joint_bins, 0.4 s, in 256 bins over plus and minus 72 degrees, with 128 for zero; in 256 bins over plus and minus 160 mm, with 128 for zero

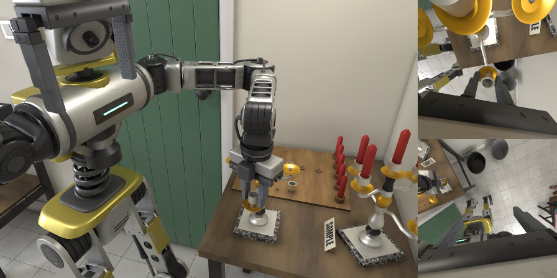R joints 165 39 -116 96 -32 110 -126, 286 -187 533, 0 0 -100, 0 -100 0, 110. L joints 87 30 -87 106 -92 92 150, 409 81 184, 0 0 -100, 96 -27 0, 34. Torso joints 449. Base. Camera 571 -433 648, -41 77 -50, 89 45 -3

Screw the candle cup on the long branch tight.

128 128 128 129 128 128 128 255 128 128 126 128 128 127 43 48 129 128 128 128
